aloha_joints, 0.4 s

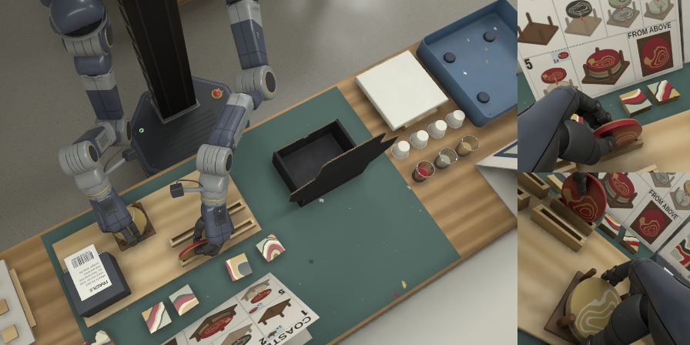R joints 28 29 1 110 17 -103 -19, 475 -345 49, 2 -1 -100, 100 0 2, 87, tips 15 -3 125, 24 100 126, 6 98 125, -10 42 56, -22 42 51. L joints -22 67 -34 48 21 -63 60, 629 -214 92, 0 -50 -87, -100 0 0, 4, tips 15 -37 124, 24 -57 125, 6 -57 125, -10 -41 60, -21 -40 54. Torso joints 468. Base. Camera 888 -237 1211, -29 21 -93, 51 86 3
[-0.384, 1.170, -0.595, 0.844, 0.369, -1.105, 1.039, 0.05, 0.015, -0.037, 0.124, 0.024, -0.057, 0.125, 0.006, -0.057, 0.125, -0.010, -0.041, 0.060, -0.021, -0.040, 0.054, 0.480, 0.507, 0.011, 1.914, 0.290, -1.802, -0.334, 0.91, 0.015, -0.003, 0.125, 0.024, 0.100, 0.126, 0.006, 0.098, 0.125, -0.010, 0.042, 0.056, -0.022, 0.042, 0.051, 0.468, 0.000, 0.000, 0.000]

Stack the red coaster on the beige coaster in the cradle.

[-0.394, 1.258, -0.517, 0.865, 0.398, -1.246, 1.147, 0.00, 0.015, -0.046, 0.121, 0.023, -0.052, 0.123, 0.006, -0.052, 0.123, -0.010, -0.042, 0.057, -0.021, -0.041, 0.052, 0.467, 0.586, 0.032, 1.945, 0.303, -1.880, -0.260, 1.00, 0.015, -0.011, 0.124, 0.024, 0.104, 0.125, 0.006, 0.106, 0.125, -0.010, 0.042, 0.060, -0.021, 0.039, 0.054, 0.468, 0.000, 0.000, 0.000]
